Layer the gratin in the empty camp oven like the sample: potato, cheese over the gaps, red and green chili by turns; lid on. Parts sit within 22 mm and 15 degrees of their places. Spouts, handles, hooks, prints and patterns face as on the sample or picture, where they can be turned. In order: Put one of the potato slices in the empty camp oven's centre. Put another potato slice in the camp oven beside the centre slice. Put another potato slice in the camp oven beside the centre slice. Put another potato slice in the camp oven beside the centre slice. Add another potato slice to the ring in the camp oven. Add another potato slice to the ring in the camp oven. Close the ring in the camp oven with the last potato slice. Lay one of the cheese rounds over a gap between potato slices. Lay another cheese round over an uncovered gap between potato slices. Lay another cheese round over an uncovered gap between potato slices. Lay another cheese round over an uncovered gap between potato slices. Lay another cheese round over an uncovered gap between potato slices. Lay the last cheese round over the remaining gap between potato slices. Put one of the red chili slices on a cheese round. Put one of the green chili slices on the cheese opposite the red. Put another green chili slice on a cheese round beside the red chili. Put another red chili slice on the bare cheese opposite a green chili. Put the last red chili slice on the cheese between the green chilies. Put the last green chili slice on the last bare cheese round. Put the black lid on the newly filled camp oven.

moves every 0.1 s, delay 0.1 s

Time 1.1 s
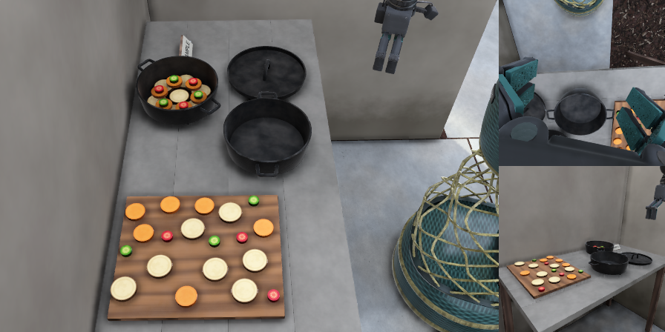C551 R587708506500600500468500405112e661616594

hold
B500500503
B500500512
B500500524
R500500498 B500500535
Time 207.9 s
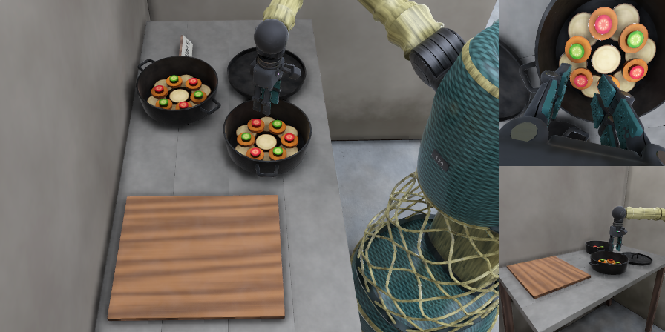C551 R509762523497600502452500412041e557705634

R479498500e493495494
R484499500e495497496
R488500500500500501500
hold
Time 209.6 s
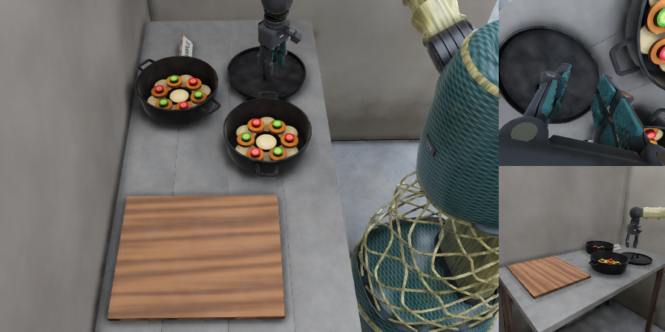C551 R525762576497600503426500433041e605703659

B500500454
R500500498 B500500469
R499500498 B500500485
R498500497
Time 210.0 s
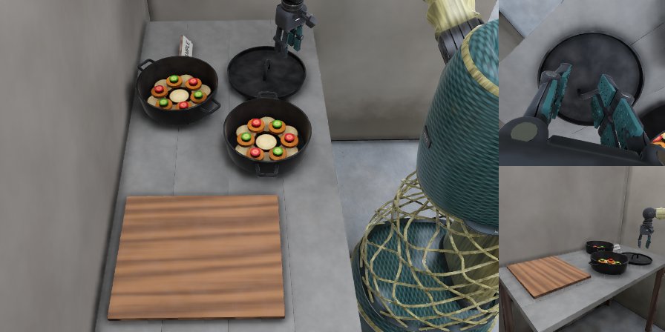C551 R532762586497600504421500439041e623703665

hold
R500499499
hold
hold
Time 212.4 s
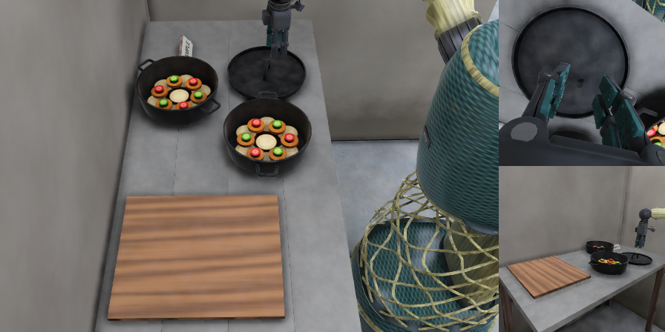C551 R522764587498600499531500405045e618700663

R496502500500482500500
R496502500500483500500
R496501500500483500500
R496501500500482499500
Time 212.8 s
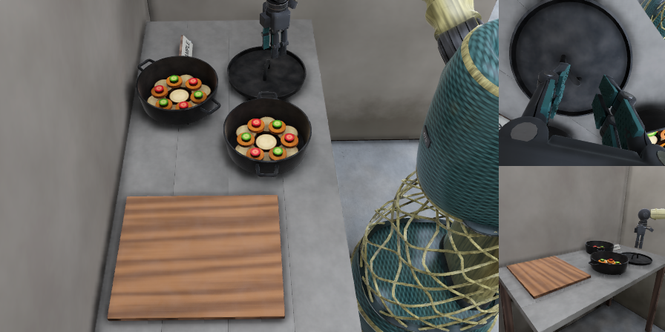C551 R521765588498600499552500415045e616699662

R496501501501482499500
R496502501501483500500
R496502500500483500500e497503500
R497502500500482500500
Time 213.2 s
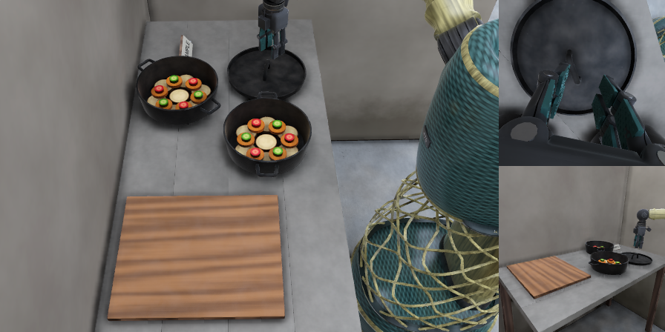C551 R519766588500600499575500434045e614699661

R496503500500482500500
R496503500500482500500
R497503500501483500500
R497503500501483500500
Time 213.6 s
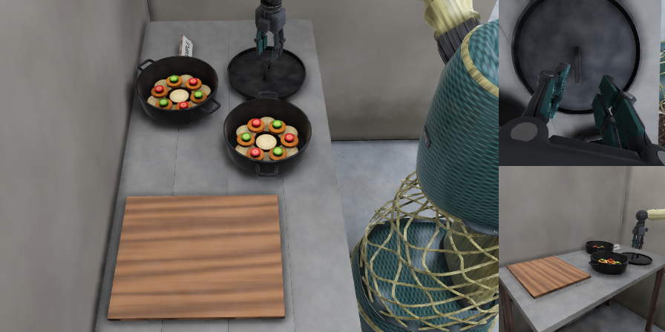C551 R517767588500600500589500454045e613698661

R497503500500483500500
R496504500500483500500
R496506501500484500500
R496511501500489500500
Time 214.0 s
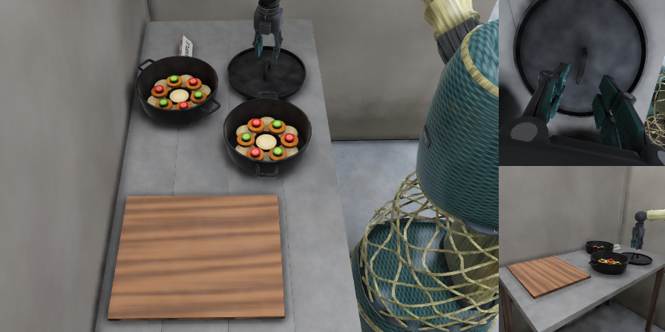C551 R515769589500600500598500478045e611698660

R496515500
R498511500
R499503499
hold
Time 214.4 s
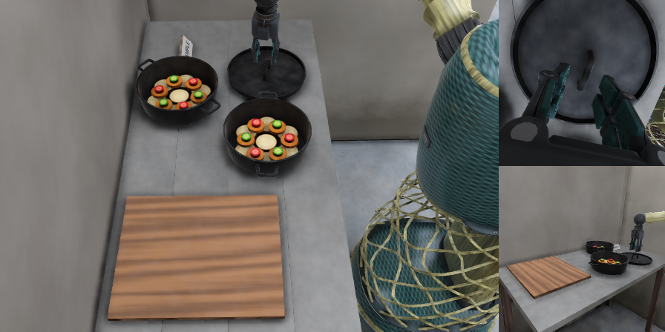C551 R514774589500600500598500482045e610698660

hold
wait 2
R501499500
hold
hold
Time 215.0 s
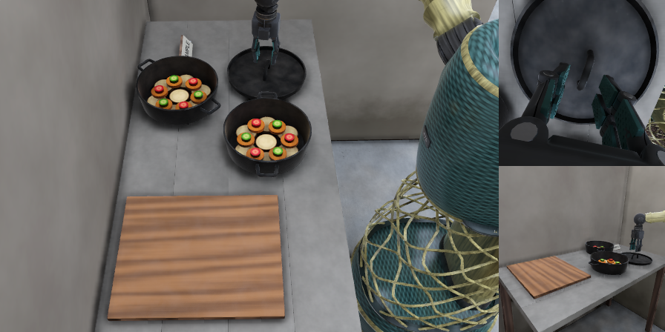C551 R514773589500600500598500481045e610698660

hold
R502510502e501508502
R503521504
R502527504
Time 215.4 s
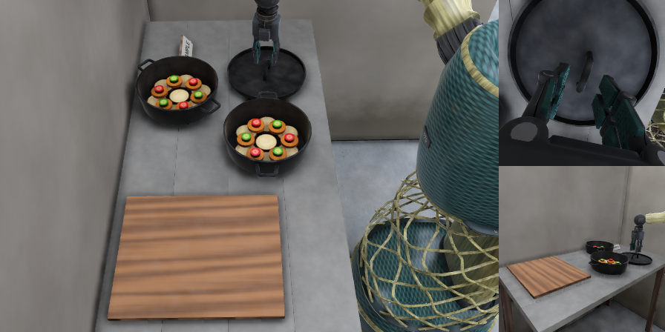C551 R515778590500600500598500481045e610701661

R501524501
R501515500
hold
hold
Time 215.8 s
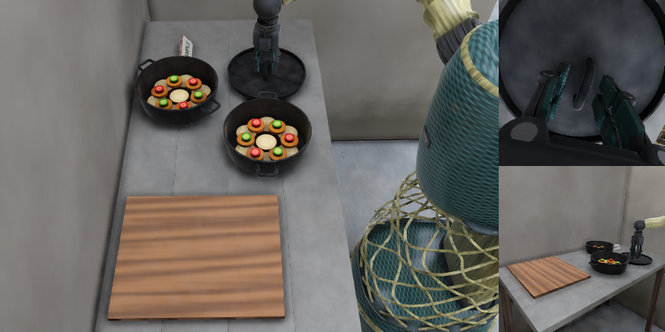C551 R515785591500600500598500481045e610702661

R500499499
R500500499500500500460
R500500499500500500460
R500499499500500500460
R500499499500500500467
